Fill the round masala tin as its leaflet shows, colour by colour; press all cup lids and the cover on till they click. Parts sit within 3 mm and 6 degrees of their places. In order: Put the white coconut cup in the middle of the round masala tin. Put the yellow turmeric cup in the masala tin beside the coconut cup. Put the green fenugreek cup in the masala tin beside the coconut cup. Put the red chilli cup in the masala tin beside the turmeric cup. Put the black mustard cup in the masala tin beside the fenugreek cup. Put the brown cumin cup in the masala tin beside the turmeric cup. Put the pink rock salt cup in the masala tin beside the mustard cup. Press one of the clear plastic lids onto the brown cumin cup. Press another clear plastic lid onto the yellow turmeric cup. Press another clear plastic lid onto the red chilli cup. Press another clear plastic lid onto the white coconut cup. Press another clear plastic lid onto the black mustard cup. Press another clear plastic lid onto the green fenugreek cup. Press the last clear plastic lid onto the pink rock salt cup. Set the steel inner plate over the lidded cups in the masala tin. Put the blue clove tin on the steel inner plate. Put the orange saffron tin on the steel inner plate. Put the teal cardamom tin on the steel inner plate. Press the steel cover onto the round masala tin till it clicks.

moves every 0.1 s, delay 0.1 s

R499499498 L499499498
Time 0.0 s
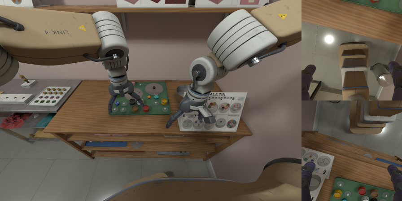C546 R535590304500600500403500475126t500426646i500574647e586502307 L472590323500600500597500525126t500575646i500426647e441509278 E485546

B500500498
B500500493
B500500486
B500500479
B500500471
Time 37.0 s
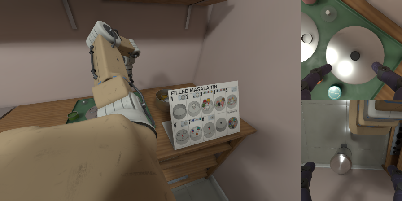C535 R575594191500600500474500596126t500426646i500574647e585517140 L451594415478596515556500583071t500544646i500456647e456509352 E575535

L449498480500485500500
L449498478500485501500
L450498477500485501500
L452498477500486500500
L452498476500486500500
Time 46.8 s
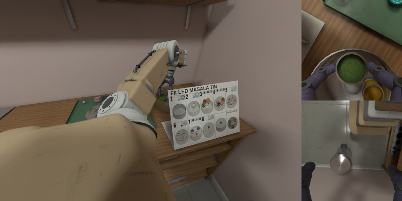C535 R574594191500600500474500596126t500426646i500574647e585517140 L523600398481596480427500568052t500535646i500466647e514521355 E575535

L500528498
L500520499
L499514499
L499508498
L499504498e500501500
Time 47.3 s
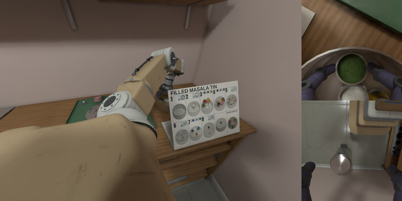C535 R574594191500600500474500596126t500426646i500574647e585517140 L523613398481596480427500568052t500535646i500466647e513528358 E575535

L499501499e500500500
hold
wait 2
L499499498t500494499i500509498
Lt500501500i500501500
Lt500502500i500498500
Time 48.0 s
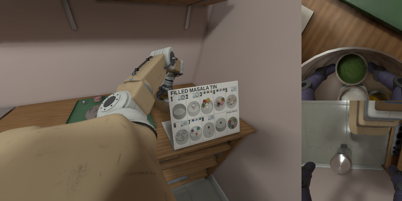C535 R574594191500600500474500596126t500426646i500574647e585517140 L523614398482596480427500568054t500536646i500465646e512527358 E575535

Lt500503500i500497500
Li500498500
Lt500501500
L499491498
L499479498
L497465499t500506500i500493500
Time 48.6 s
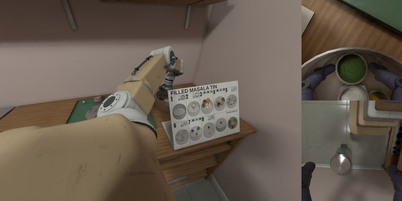C535 R574594191500600500474500596126t500426646i500574647e585517140 L523612398482596480427500568058t500538646i500463646e512527358 E575535

L493455500500499500500
L480457502500497501500
L462470505499495501500t500502500
L449483506499494501500
L444492503499493501500
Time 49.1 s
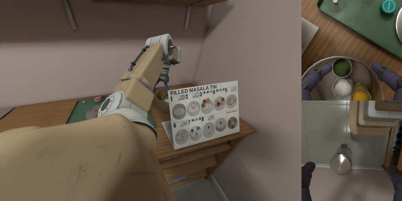C535 R574594191500600500474500596126t500426646i500574647e584517140 L512594401483596479423500564071t500544646i500456646e508516356 E575535

L444497498499493502500
L444498492499493502500
L445498485499492502500
L447498479498492502500
L451498474498492502500
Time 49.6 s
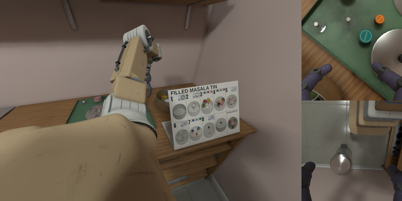C535 R575594191500600500474500597126t500426646i500574647e585517140 L484593397485596475415501553071t500544646i500456646e488511359 E575535

L453498467498491502500e452485487
L458499461498492502500e455481481
L463498456499492502500e457482477
L469498452499491502500e458485474
L474499449498491501500
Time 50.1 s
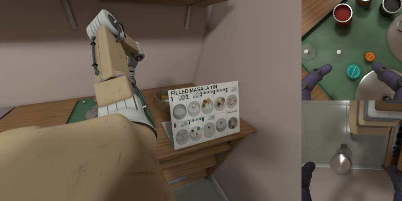C535 R575594191500600500474500597126t500426646i500574647e585517140 L462594379488595471408500539071t500544646i500456646e462502350 E575535

L479499448498492501500
L484501446498492501500
L489503449498493501500e467501471
L493506455498494500500
L496508467499495500500
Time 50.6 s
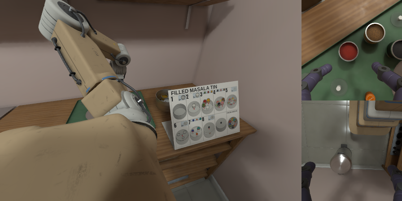C535 R575594191500600500474500596126t500426646i500574647e585517140 L454595352491594467403500526071t500544646i500456646e441499334 E575535

L499511478
L499509488499499500500
hold
hold
hold
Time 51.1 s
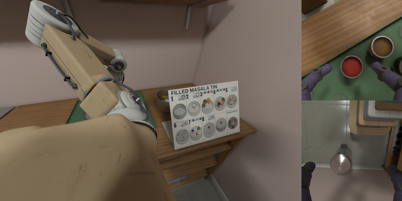C535 R575594191500600500474500596126t500426646i500574647e585517140 L453600344492593465403500522071t500544646i500456646e435501330 E575535

L500512499
L501525499
L501529500
L500525500t500496500i500504500
L499517499501500501500i500506500
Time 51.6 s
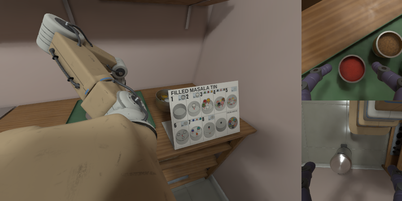C535 R575594191500600500474500596126t500426646i500574647e585517140 L453610344492593465403500522071t500544646i500456646e435507334 E575535

L499510498i500504500
Lt500496500i500506500
Lt500499500i500500501
Li500499500
Lt500495500i500505500
Lt500495500i500505500
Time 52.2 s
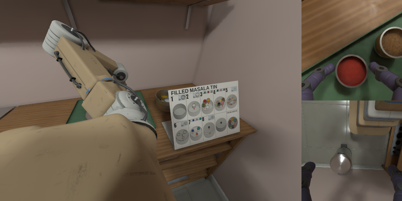C535 R575594191500600500474500596126t500426646i500574647e585517140 L453614344492593465403499522061t500539646i500461647e435510337 E575535

Lt500495500i500505500
Lt500499500i500501500
Lt500496500i500507499
Lt500492498i500513497
Lt500488498i500518496
hold
Lt500488497i500518496
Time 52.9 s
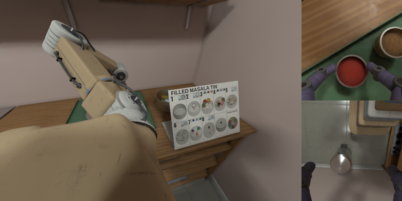C535 R575594191500600500474500596126t500426646i500574647e585517140 L453614344492593465403499522051t500534646i500466646e434510337 E575535

hold
hold
hold
hold
L500499499
hold
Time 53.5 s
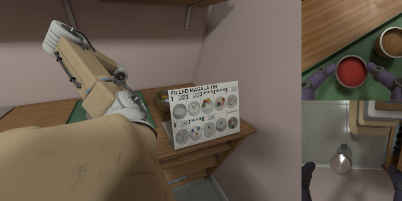C535 R575594191500600500474500596126t500426646i500574647e585517140 L453614344492593465403499522050t500534646i500466646e435510337 E575535

hold
hold
L500487499
L500473499
L499460500
L499453503500501499500
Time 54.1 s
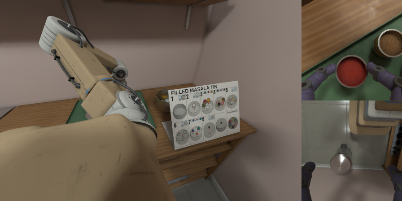C535 R575594191500600500474500597126t500426646i500574647e585517140 L454609344491593465403499522050t500534646i500466646e435507334 E575535

L498455513500505499500
L498463526499510500500
L500477537499514500500
L502490544500517500500
L503497545500518500500
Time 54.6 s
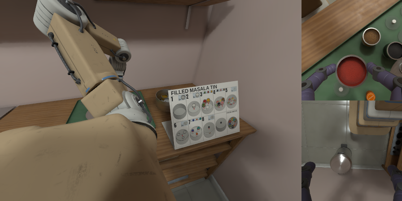C535 R575594191500600500474500596126t500426646i500574647e585517141 L453589355488594467406500535050t500534646i500466646e444495333 E575535

L505499544501519500500
L509499541501518500500
L511499540501518500500
L514499538501518500500
L516499537502518500500
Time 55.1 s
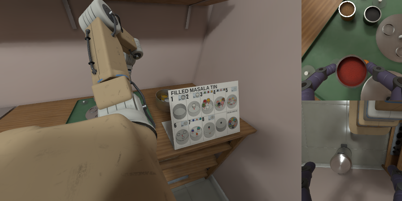C535 R575594191500600500474500596126t500426646i500574647e585517140 L457588378478593472423501563050t500534646i500466646e463498347 E575535

L519499534502519500500
L521499532501519499500
L524499530501518499500
L527499528501518499500
L529498526501518500500
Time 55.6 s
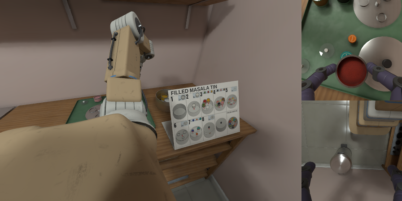C535 R575594191500600500474500596126t500426646i500574647e585517140 L468588396471594482448501585050t500534646i500466646e482503354 E575535

L531498523501518500500
L534498519501518499500
L537498517501518499500
L538498514501518499500
L540499510501518499500
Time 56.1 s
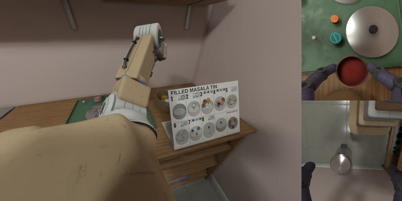C535 R575594191500600500474500596126t500426646i500574647e585517140 L486588409466594492479500598050t500534646i500466646e499509355 E575535

L544498507501518498500
L545498504501518498500
L541498501500516499500
L535498499500513499500
L527498498500510499500
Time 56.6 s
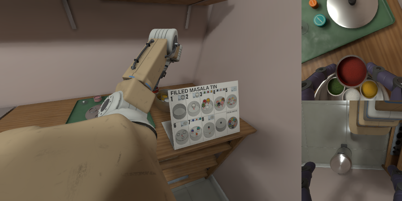C535 R574594191500600500474500597126t500426646i500574647e585517140 L509589413467594503511500599050t500534646i500466646e512512352 E575535

L519498497501507499500
L510498498
L502498498500501499500
L499498498
hold
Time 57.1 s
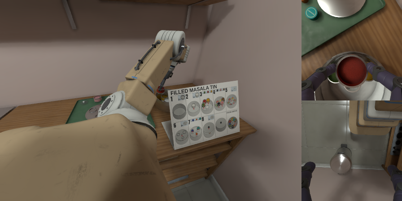C535 R574594191500600500474500596126t500426646i500574647e585517140 L518589413468594507522500598050t500534646i500466646e516512350 E575535

hold
hold
hold
L498497498
hold
hold
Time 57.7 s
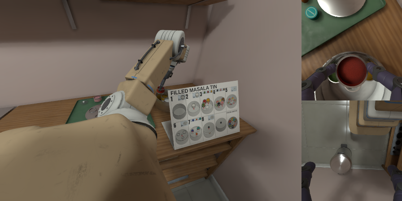C535 R574594191500600500474500597126t500426646i500574647e585517140 L518589413468595507522500598050t500534646i500466646e516512350 E575535

hold
L499509498
L499521498
L498533498
L499539498
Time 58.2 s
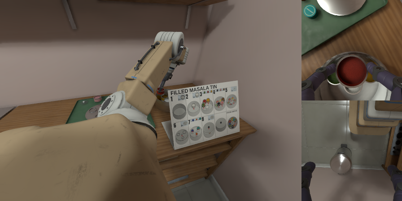C535 R574594191500600500474500596126t500426646i500574647e585517140 L518593413468595507522500598050t500534646i500466646e516514351 E575535

L499536499
L499529499
L499521498
L499514498
L499508498
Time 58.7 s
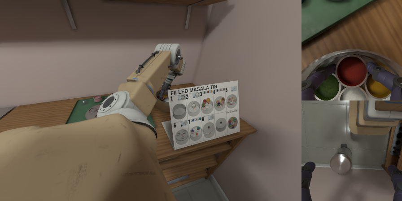C535 R574594191500600500474500596126t500426646i500574647e585517140 L518611413468594507522500598050t500534646i500466646e516523355 E575535

L500503499
L499500499
hold
L499499498
hold
Lt500491499i500513498
Lt500497500i500505500
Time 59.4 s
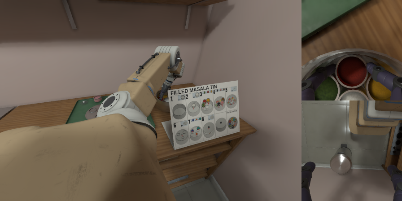C535 R574594191500600500474500596126t500426646i500574647e585517140 L518614413468595507522500598052t500534646i500466647e516525356 E575535

Lt500501500i500499500
Lt500503500i500497500
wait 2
L499496499
L499485499
L499472498t500505500i500494500
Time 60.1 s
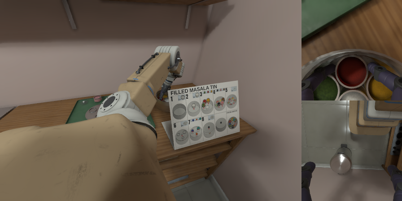C535 R574594191500600500474500596126t500426646i500574647e585517140 L518614413468595507522500598056t500537646i500464646e516525356 E575535

L497458496500499501500t500507500i500493500
L492452493500497501500
L477462486500492501500t500504500
L462477477500486501500i500498500
L454490473500483502500
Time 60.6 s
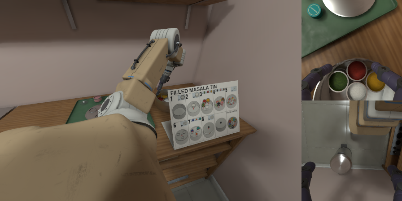C535 R574594191500600500474500596126t500426646i500574647e584517140 L511595409467594505514499599070t500544646i500457646e512511352 E575535

L451496472500482503500
L451498471499482503500
L451499471499482502500
L450499471499481502500
L450499471499481503500
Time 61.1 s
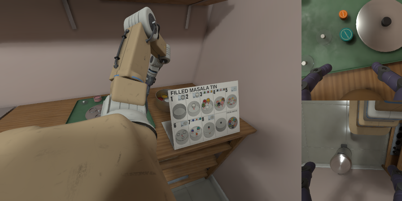C535 R574594191500600500474500597126t500426646i500574647e585517140 L486593394465594494482500598071t500544646i500456647e492500352 E575535

L450499471499482503500
L451498471499482502500
L450498471499482502500
L450498471499482502500
L451499472499482502500
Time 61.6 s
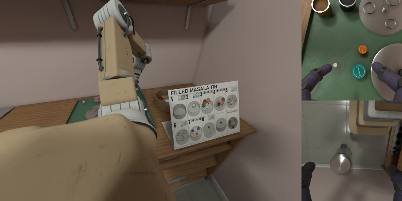C535 R575594191500600500474500597126t500426646i500574647e585517140 L460593379467592481451500587071t500544646i500456647e471497348 E575535

L452499472498482502500
L451498472498482502500
L452498472499482502500
L452499472499482502500
L453500472498483502500
